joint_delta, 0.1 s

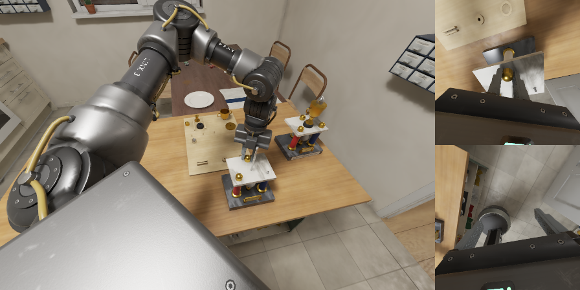R joints 127 40 -129 101 -72 25 146, 527 -352 265, 0 0 -100, 0 -100 0, 110. L joints 109 30 -116 113 -67 16 13, 464 211 162, -12 -4 -99, 38 -92 0, 22. Torso joints 763. Base. Head 41 48. Camera 110 52 637, 51 44 -74, 65 -76 0

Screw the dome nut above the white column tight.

R500499500500500501501500 L504491492496499505416515 B500500500
